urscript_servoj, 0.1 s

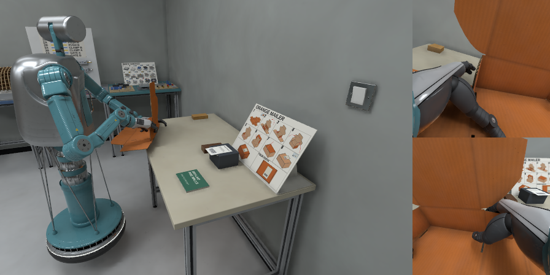R joints 16 34 -44 127 -5 -60 94, 449 -82 865, 29 60 -75, 93 -36 8, 33, tips 15 33 124, 21 82 126, 4 81 125. L joints 36 42 -69 85 51 13 64, 506 92 801, 14 -90 -41, -98 -8 -16, 96, tips 17 37 106, 22 -130 107, 4 -130 108. Torso joints 300. Base. Camera 309 -1383 1366, 33 86 -40, 93 -36 1
servoj([0.2769, 0.5861, -0.7687, 2.2084, -0.0804, -1.0549, 1.6471]) # right
rq_move(166) # right
set_thumb([0.015, 0.033, 0.124]) # right
set_index([0.021, 0.082, 0.126]) # right
set_middle([0.004, 0.081, 0.125]) # right
servoj([0.6267, 0.7263, -1.2048, 1.4766, 0.8845, 0.2225, 1.1097]) # left
rq_move(0) # left
set_thumb([0.017, 0.037, 0.106]) # left
set_index([0.022, -0.130, 0.107]) # left
set_middle([0.004, -0.130, 0.108]) # left
set_torso([0.300])
set_base([0.000, 0.000, 0.0000])

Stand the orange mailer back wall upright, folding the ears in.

servoj([0.2823, 0.5846, -0.7706, 2.2093, -0.0806, -1.0631, 1.6416]) # right
rq_move(174) # right
set_thumb([0.015, 0.036, 0.124]) # right
set_index([0.022, 0.082, 0.126]) # right
set_middle([0.005, 0.081, 0.125]) # right
servoj([0.5891, 0.6891, -1.1764, 1.4346, 0.8668, 0.2669, 1.0597]) # left
set_thumb([-0.001, 0.028, 0.110]) # left
